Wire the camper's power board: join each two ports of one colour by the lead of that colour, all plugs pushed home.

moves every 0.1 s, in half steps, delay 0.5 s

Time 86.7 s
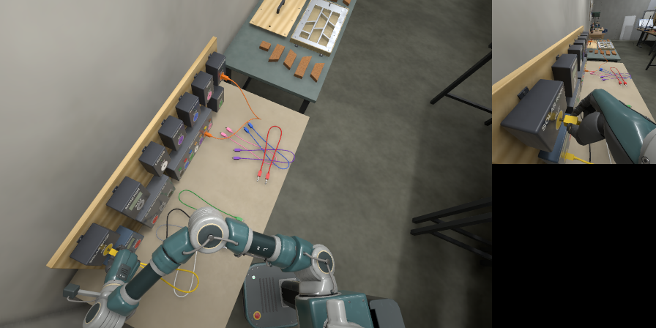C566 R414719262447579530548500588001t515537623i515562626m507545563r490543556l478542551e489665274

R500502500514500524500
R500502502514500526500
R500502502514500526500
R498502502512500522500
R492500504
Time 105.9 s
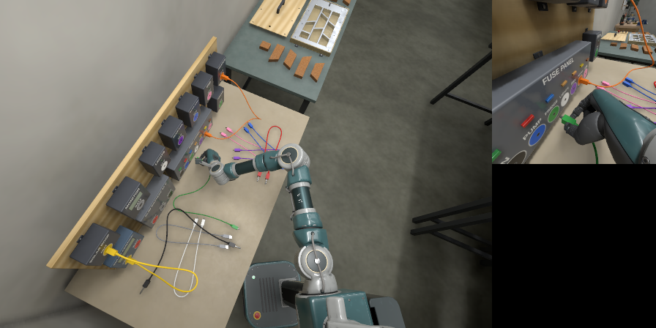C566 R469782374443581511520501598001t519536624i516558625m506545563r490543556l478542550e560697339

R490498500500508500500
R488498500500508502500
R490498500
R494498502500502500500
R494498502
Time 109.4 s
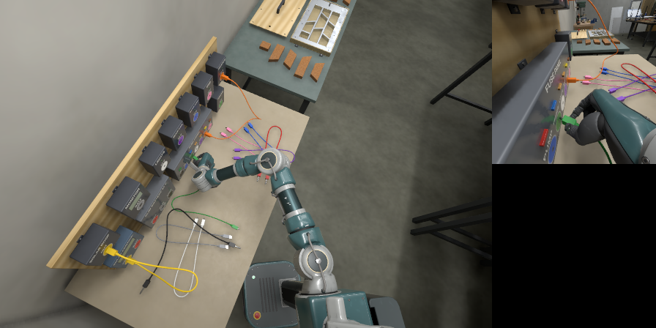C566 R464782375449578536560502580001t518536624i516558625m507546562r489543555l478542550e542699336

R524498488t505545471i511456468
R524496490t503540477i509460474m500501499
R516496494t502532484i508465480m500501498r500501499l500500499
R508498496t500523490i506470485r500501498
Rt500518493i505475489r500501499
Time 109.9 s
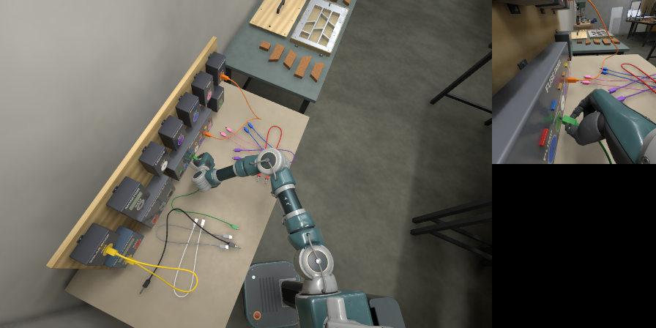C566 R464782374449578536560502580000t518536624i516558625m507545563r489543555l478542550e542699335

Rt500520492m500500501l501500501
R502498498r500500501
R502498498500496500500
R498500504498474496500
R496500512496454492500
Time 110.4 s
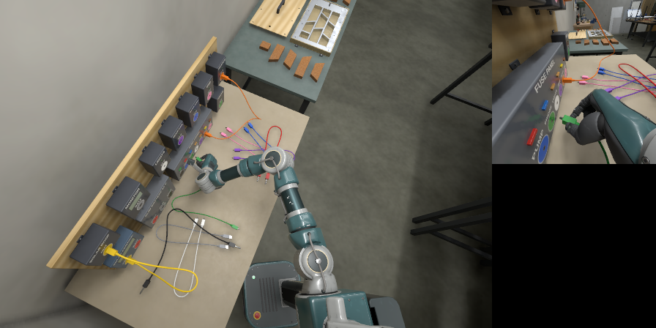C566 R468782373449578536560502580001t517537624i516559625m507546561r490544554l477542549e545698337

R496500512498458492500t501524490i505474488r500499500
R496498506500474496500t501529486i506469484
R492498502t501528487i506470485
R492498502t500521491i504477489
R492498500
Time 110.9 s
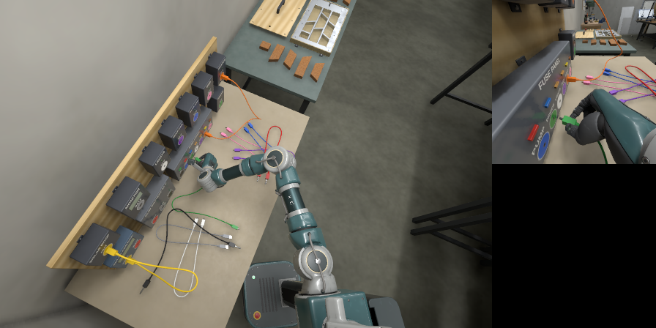C566 R467782374446579528549502587001t517536624i516559625m507546562r490544555l478542550e548698337

R492498500t502521491
Rt504522491i502477490
hold
Rt508522491i502478490
hold
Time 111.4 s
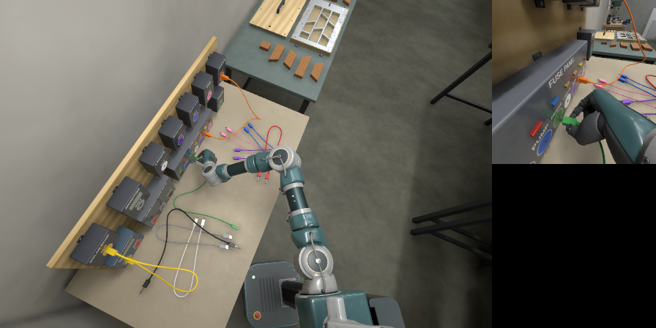C566 R465783375445581519534501594001t515536624i517559625m507546562r490543556l478542550e552698338

hold
Rt509526490i505476489m500499501
R508498498t508523491i504478490
R520498492t508528488i505474487
R524498488
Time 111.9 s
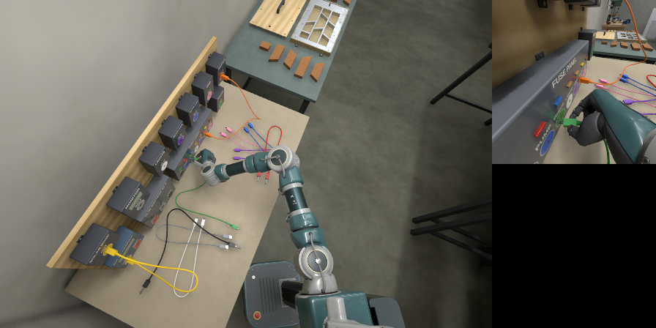C566 R464783375445581519534501594001t512535623i516558625m507546562r490543556l478542550e551698338

R520498488t505523491i503478490m500500499
R512498492
hold
hold
hold
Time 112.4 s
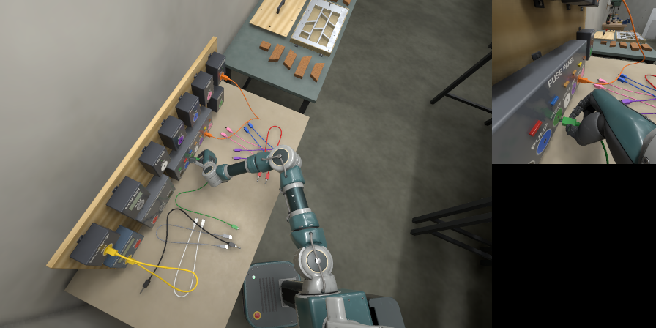C566 R466783375445581519534501594001t515535624i517558625m507545563r490543556l478542550e552698338

R496496504498502498500t501523490m500500501
R490496508496506496500
R486496506498504496500
R488496504
R490496502
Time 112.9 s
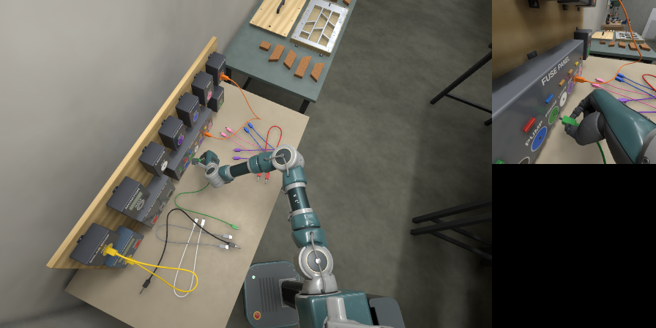C566 R468783374445581519534501594001t518535624i516558625m507545562r490543556l478542550e555698338

R492498502
R496498500
Rt503528488i505473487
Rt504533484i506469483
Rt506537480i508465479
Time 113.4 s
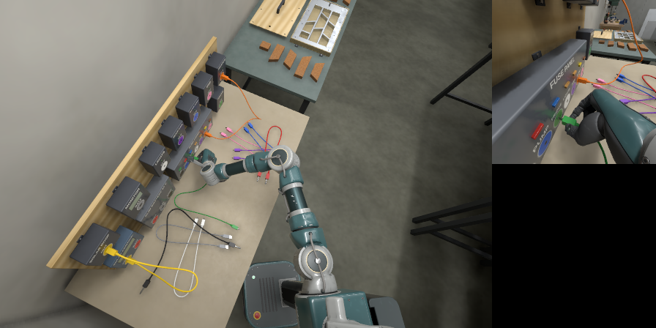C566 R465782375447583519537502593001t517535624i516558625m507545563r490543556l478542550e551698338

Rt506541477i508461475
Rt508545471i510457469
R498498496500504498500t507543473i510458471
R496498494498508498500t507541475i510458472
R492496494498508498500t507539477
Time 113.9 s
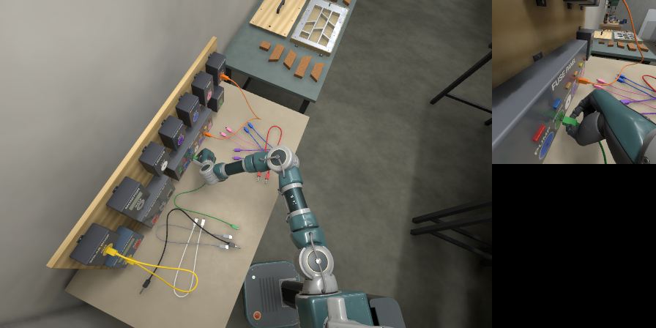C566 R464782376447583519537502593001t515536624i516558625m507545563r490543556l478542550e550698338

R488496496500506500500t507537479i510457472
R484498496
R482500496
R484500496500500502500
Rt508535480
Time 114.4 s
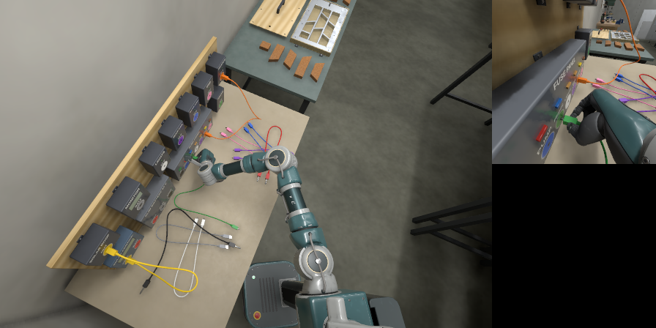C566 R464782376449583520540502592000t515538622i516560625m507545563r490543556l478542550e549698337

hold
hold
R478498492
R470496487
R466496485
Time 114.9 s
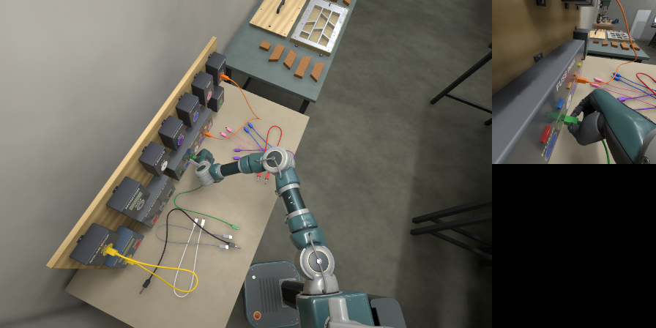C566 R463782376450584522543502590000t513540622i515561625m507545563r490543556l478542550e546698337

R464498485t510532482
R466500487t508533480i510455474
hold
hold
R478498490
R482498492t507522488i508460483
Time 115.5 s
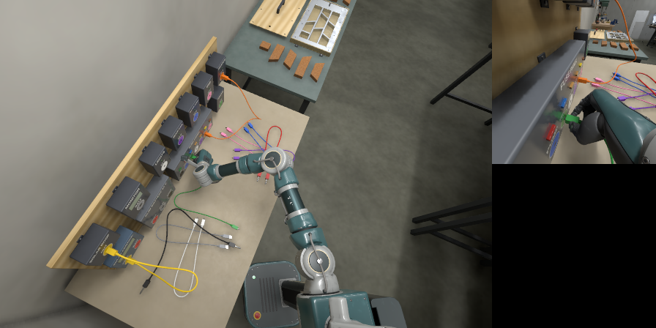C566 R461782375450584523544501590000t512542621i515564626m507545563r490543556l478542550e544699336

R494498496t502507497i502485497
R508498500t500499500i500499500
R508498500t500499500i500501500
R504498496t500499500i500502500
R508486494t500498500i500502500
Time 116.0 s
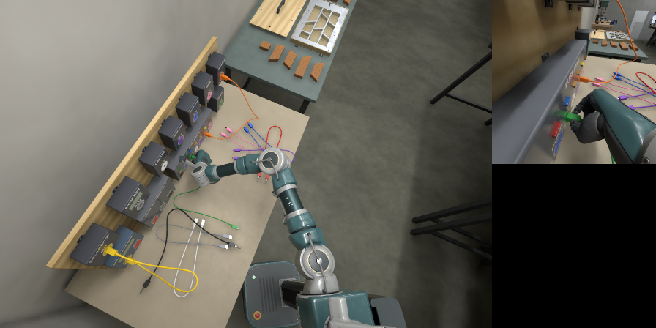C566 R460782374451584523544501590000t512547620i514568626m507545563r490543556l478542550e542699336

R516472488500502500500t500496500i501503499
R527458469500514500500t500497500
R535454443500526500500t500495501i500501500m500500502r500499502l500499501
R534464419500542500500t502490503i500497500m500499506l501497503
R530480405500554500500t502489503i500494500r500498506l501497505
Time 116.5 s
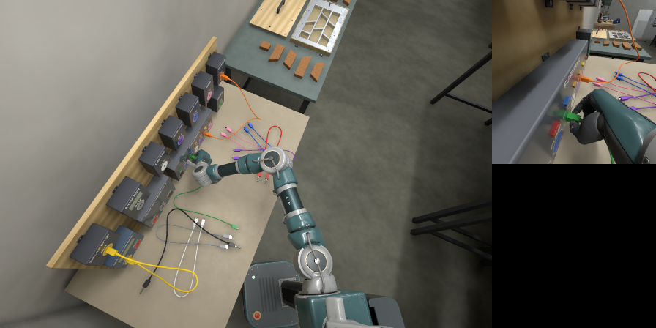C566 R460781374449583522542502591000t512544620i514571627m507545563r490543556l478542550e544699336

R524492398500560500500t502491502i500494499m500500506r500499504l501498506e422496479
R522498398500562498500m500500502e414496472
R522500396500562498500t501497501m499500502r500498503l500500503e415500466
R522500398500562500500i500499500m499500502r500498503
R522498398500562500500r500499503l501500502
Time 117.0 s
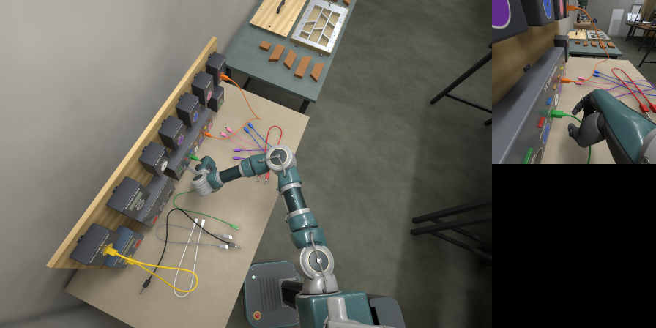C566 R468772362456583533563502578008t513535622i515572626m507544567r490542558l478540552e548697337

R522500396500562498500m500500502e433508461
R520502396500560498500m500500502r500501501e435492459
R518500396502560500500m500500502r500501501e441490459
R518498396502562500500m500500502e449494461
R518500396502562498500r500500501e455496463
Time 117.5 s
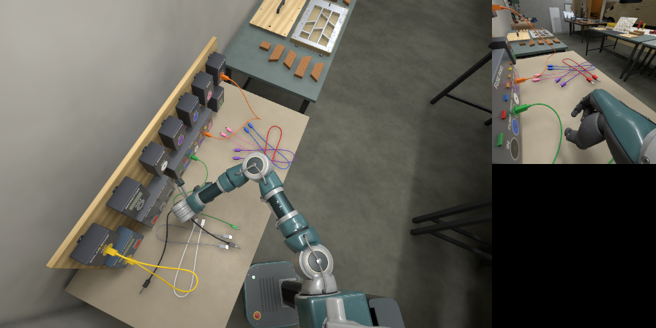C566 R474771338478583551593502537013t514527624i515567625m506544571r490539563l478539558e528697330

R516500398502562498500
R516500398500560498500
R518502398500560498500
R520506398502560498500
R520514398502560498500
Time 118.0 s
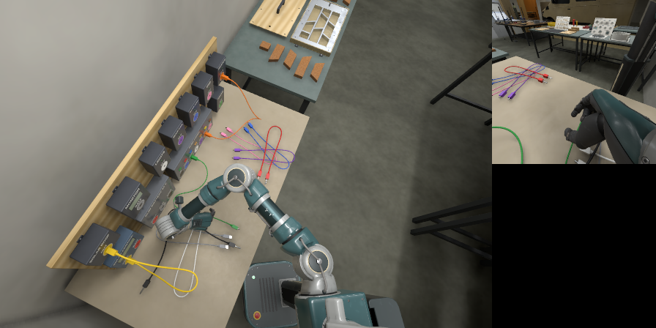C566 R480771308512582556597501477013t514527624i515567625m506543574r490540565l479539560e512696320

R520520396500560498500
R524528396500558498500
R526534398500556498500
R526538398500556498500
R526540398498556498500
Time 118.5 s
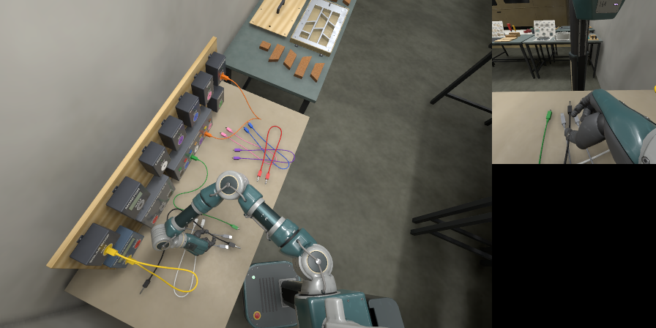C566 R485772281541580543571501430013t514527624i515567625m506543574r490540566l479539560e507699315

R526540402498552500500
R526538410500548500500
R521532424498542498500
R517524440498534498500
R513516460500524500500
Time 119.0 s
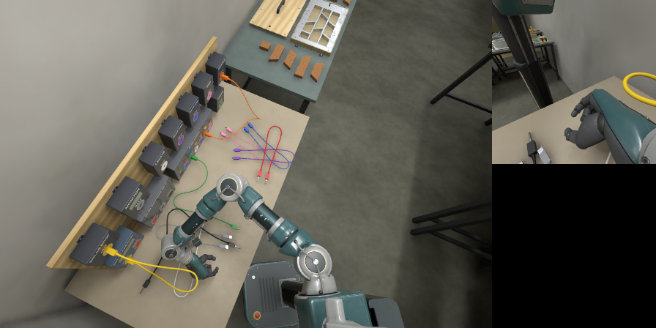C566 R491779256558579521533501405013t514527624i515567625m506543574r490540566l479539560e507705315

R508512476500514500500
R504506488
hold
hold
hold
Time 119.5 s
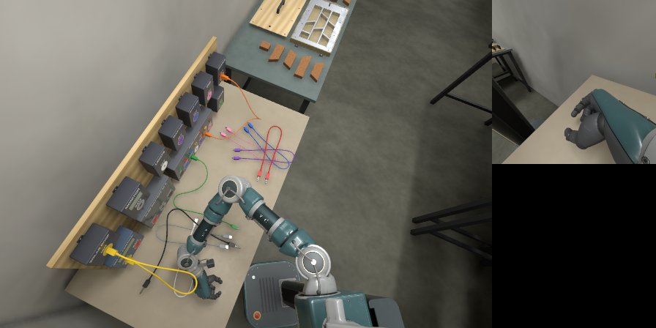C566 R497788234563578496494500400013t514527624i515567625m506543574r490540566l479539560e509711315

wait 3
R502500498
hold
hold
B500499499
B501494493
B504484481
B506472468
B508463458
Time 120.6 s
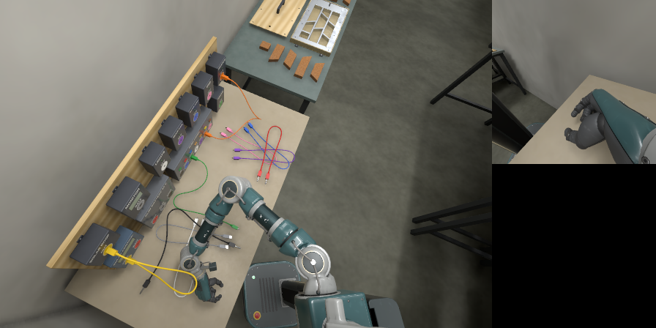C566 R498789230563577492487500401013t514527624i515567625m506543574r490540566l479539560e509712315

B508458453
B508457451
B508460455
B507467462
B504477473
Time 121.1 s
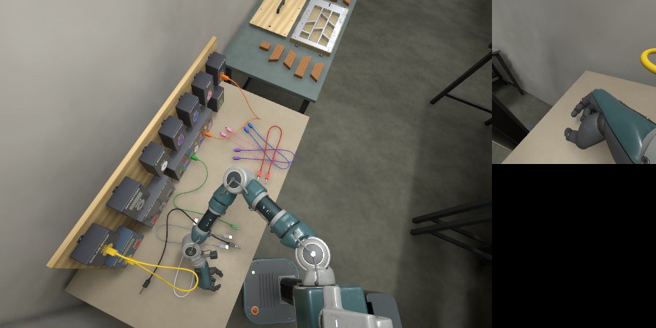C566 R497789244562578488481501402013t514527624i515567625m506543574r490540566l479539560e513712325

B502489487
hold
hold
hold
hold
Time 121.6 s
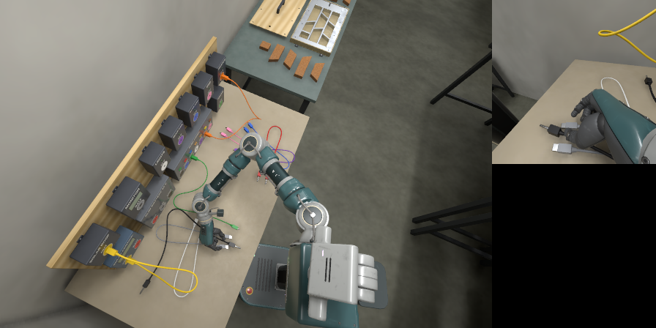C566 R498789280559577478465500406013t514527624i515567625m506543574r490540566l479539560e527712357

hold
hold
hold
hold
R509502496
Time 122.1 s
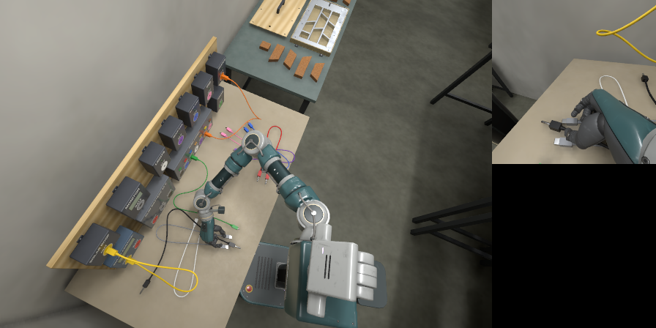C566 R498789281559578478464500407013t514527624i515567625m506543574r490540566l479539560e529712361

R517506494
R528512489
R536516486500502500500
R536522486
R532528488
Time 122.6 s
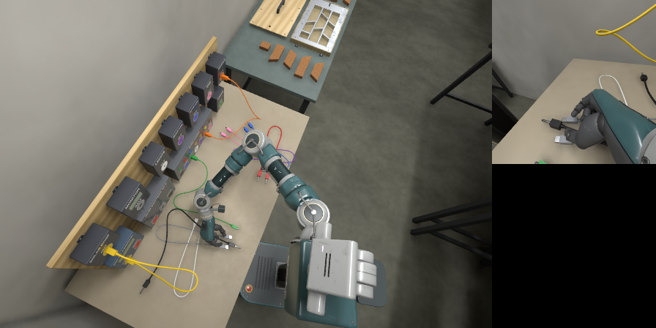C566 R498789282559577477464500407013t514527624i515567625m506543574r490540566l479539560e530712361

R524528490
R517526492500500502500
R509518494
R505510497
R501504498
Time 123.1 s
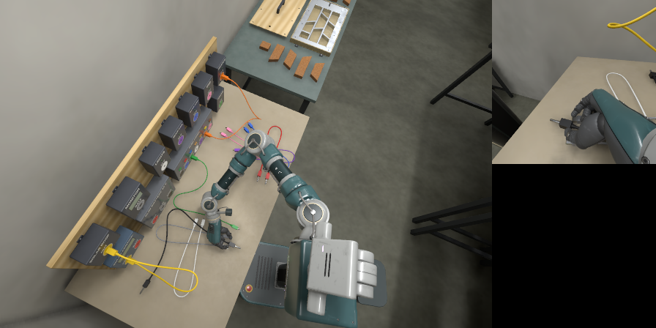C566 R506794279559577477463500407013t514527624i515567625m506543574r490540566l479539560e532713362

hold
hold
R501500498
R501498498r500501500
Rt500499500
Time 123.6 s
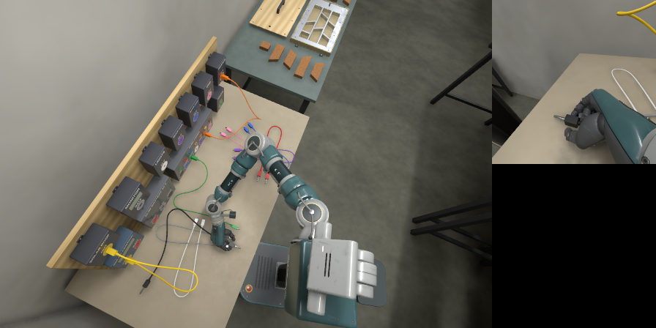C566 R509799278558578477463500407013t515527624i515567625m506543574r490540566l479539560e533716362

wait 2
Rt500505500i500495500
R501498498
Rt500505500i500495500
Rt500504500i501495500
Rt500504500i501495500
Rt500501500i500498500
Rt502516494i503484494m500500498r500500499l500500499
Rt504531486i506470485m500500497r500500497l500500497
Rt505540478i508462476m500500497
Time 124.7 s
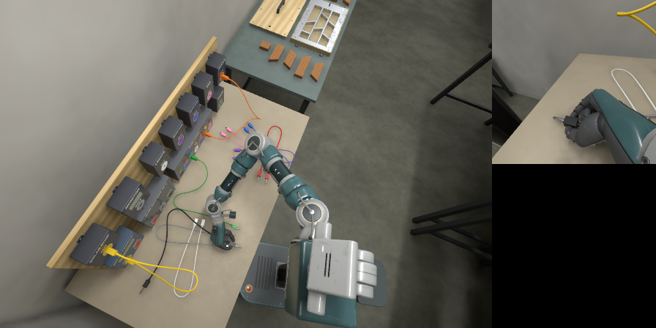C566 R509799278558578477463500407008t515531624i515563625m506543574r490541566l479539560e533716362

Rm500500497r500500497l501500497
Rt505540479i508462477m500500497r500500497l501501497
Rt506539479m500500497
Rm500500497r500500497l500500498
Rm500500497l500500498
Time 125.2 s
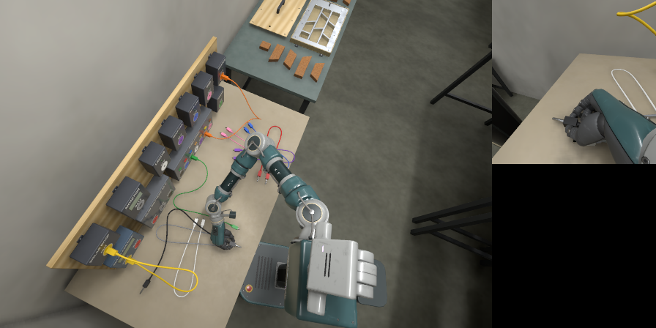C566 R509799278558578477463500407003t515534624i516559625m506543573r490541565l479539558e533716362

Rm500500497r500501497l500500498
hold
Rm500500497l500501499
Rr499501498l500501499
hold
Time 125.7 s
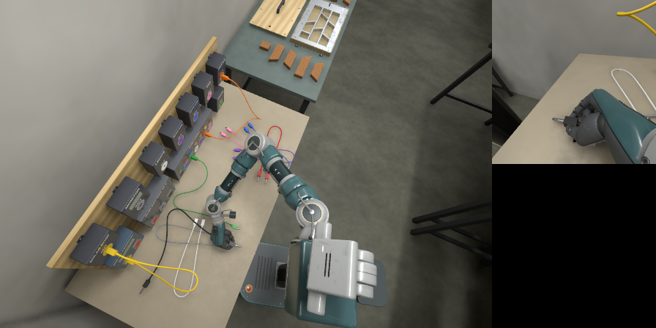C566 R509799278558578477463500407002t515535624i516559625m506544568r490540560l479540554e533716362

Rm500501499l500501499
R501492498
R502478500
R504460507500492500500
R509442522500478500500
R511434540500462500500
R517440556502446500500
R519448565502438500500
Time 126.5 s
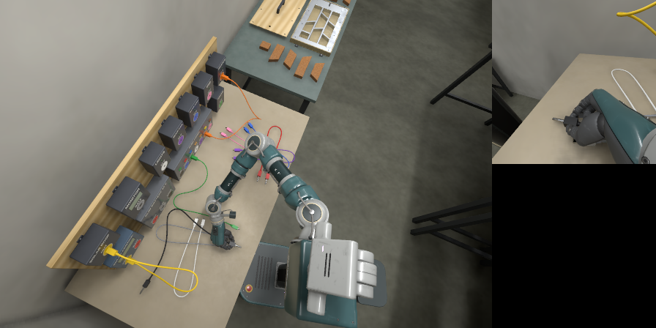C566 R509798278558578477463500407002t515535624i516559625m507545563r490542556l478541551e533716362

R520454567501434498500
R520456569501434498500
R522458569500434500500
R523458571500434500500e489472496
R523460575502434500500
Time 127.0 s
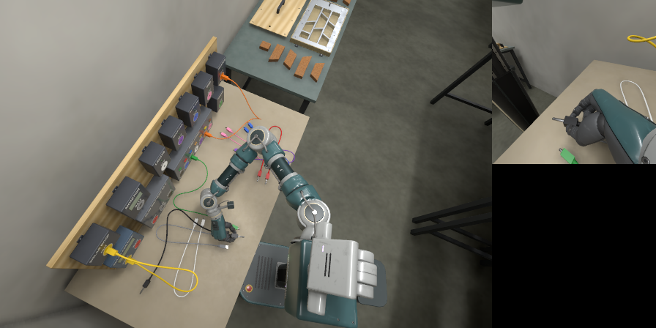C566 R511786285561578489483500402002t515535624i516559625m507545563r490542556l478541551e533708364

R519462582502434500500t507539479r500501500
R514468589501438498500
R508476597501442498500
R504482604502446500500
R499486609502450500500e539486520
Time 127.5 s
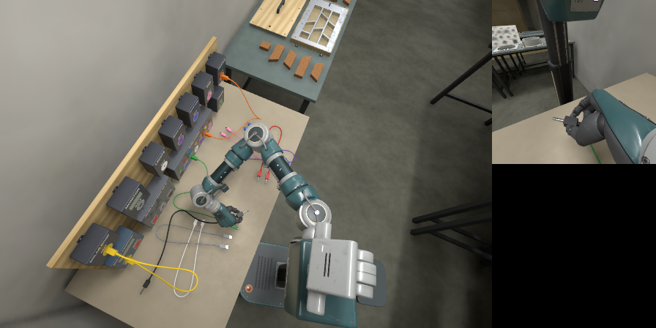C566 R516772308555579529547500412002t515535624i516559625m507545563r490542556l478541551e530702363

R496490614504452499500e540482515
R494492614504454499500e545476516
R494492614502454500500e549476515
R490492609502452500500e548482513
R485496602502448500500
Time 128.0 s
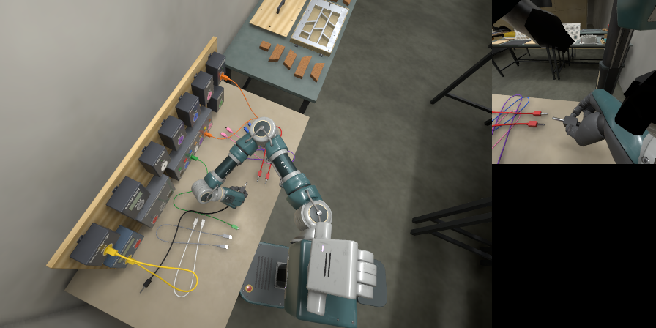C566 R518765335531579553586500449002t515535624i516559625m507545563r490543556l478541551e536696366

R473504578502444500500
R458512541502440500500
R443520495502438500500
R432526456502440501500
R429530434502442501500e439494483
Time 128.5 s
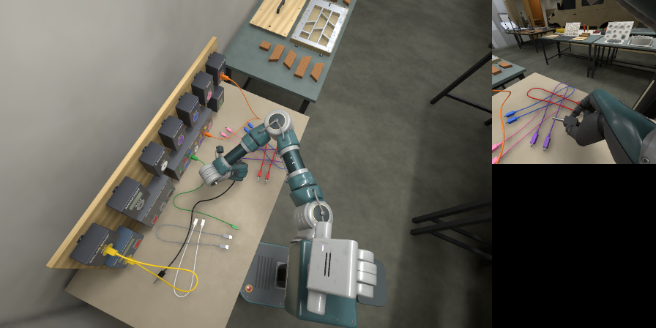C566 R515763366506578562599500490002t515535624i516559625m507545563r490543556l478541551e549691370

R430532428500444500500
R430532426500446500500
R432532427500446500500e448522477
R429530434500448500500e456526479
R425530443500454500500e453518476
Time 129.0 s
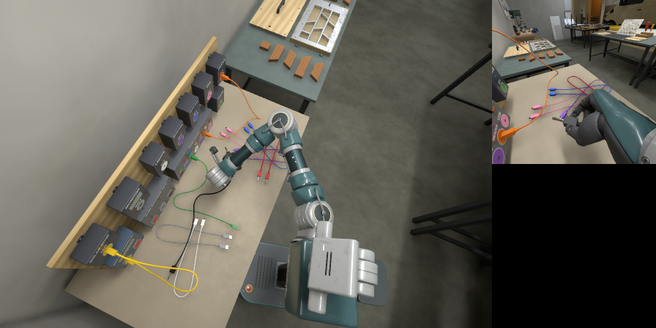C566 R501767373474578557591500542002t515535624i516559625m507545563r490543556l478541551e549691370

R425526460499464502500
R434524482499476502500
R451516499500486500500
R470510505
R484502504
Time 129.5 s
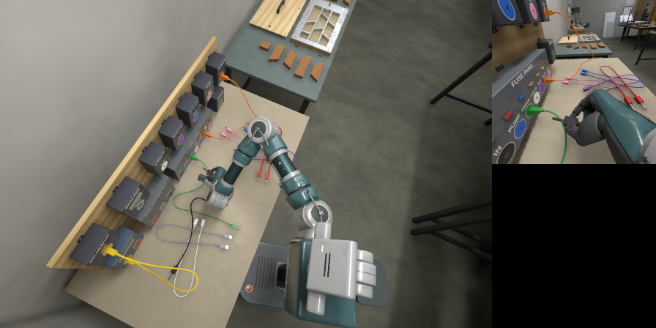C566 R480776353450578537559499581002t515535624i516559625m507545563r490543556l478541551e532694364

Re514518507
hold
hold
Rt507539479i508462477
hold
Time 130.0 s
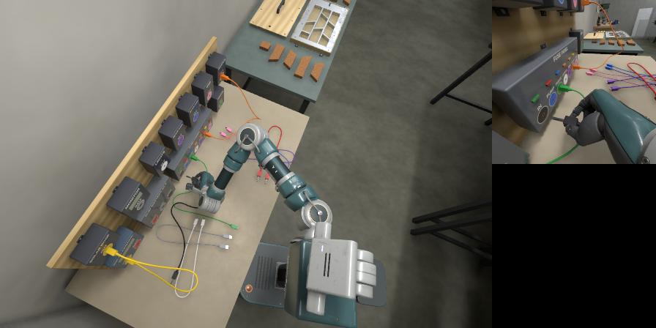C566 R464782348443578526541500591002t515535624i516559625m507545563r490543556l478541551e523696359

hold
hold
hold
R494496499500502502500
R486496501501504504500
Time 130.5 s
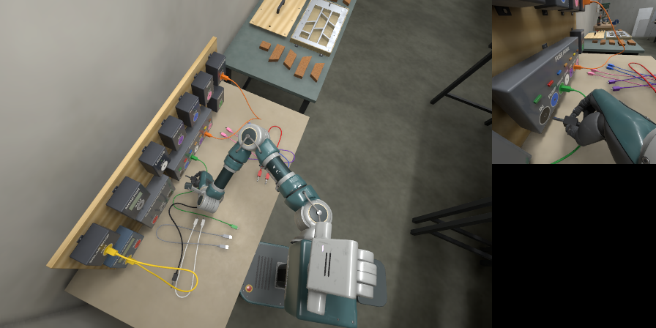C566 R463782349443578526541500591003t515534624i516559625m507545563r490543556l478541551e525698360

R486496501500504502500
R490498500500504500500
R492498502
R492498502
R490498502
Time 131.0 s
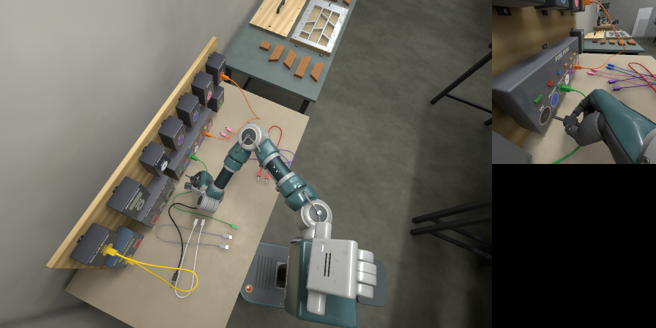C566 R463782349443578526542500591003t517534624i516559625m507545563r490543556l478541551e525698360

R489498505
R489498505
R488498503
R490498502
R490498502
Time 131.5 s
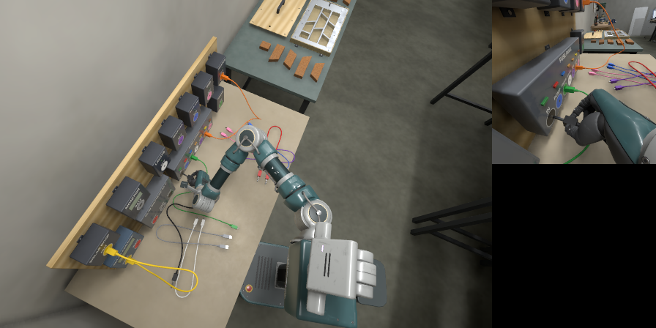C566 R459782350443577528544500590003t517534624i516559625m507545563r490543556l478541551e523698359

R488498503
R486498503
hold
hold
R498496499
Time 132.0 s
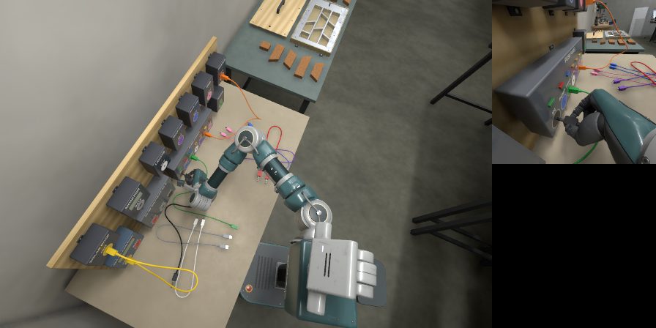C566 R456782352443577528544500590003t516534624i516559625m507545563r490543556l478541551e522699358

hold
hold
hold
Rt506540477i509460475
R498498499504500509500t507543474i510457472
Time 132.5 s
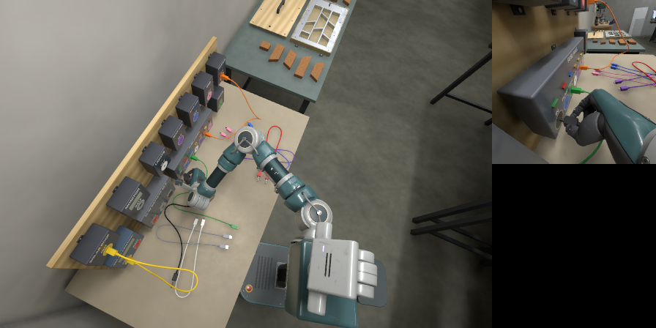C566 R455782353443577528544500590002t515535624i516560625m507545563r490543556l478541551e521699358

R500500498508498517500t507544473i510457471
R500500498511498522500t507543474
R500500498512500524500
R500500498512500524500
R500500498511498522500
R498500500511498522500
R498500500512498524500
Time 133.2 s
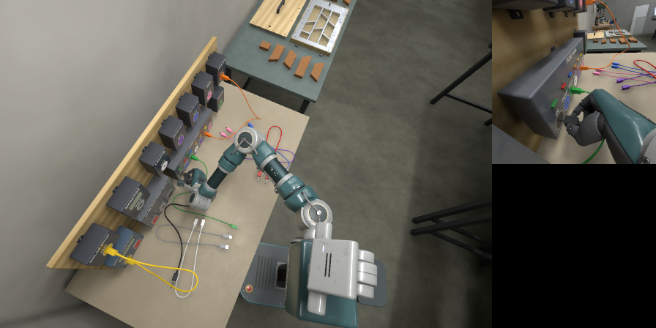C566 R454782353439573530544500590001t515537623i515561625m507545563r490543556l478541551e521700358

R494500501508498519500
R488498503
R484496504501500504500
R479496507
R475496508500500502500
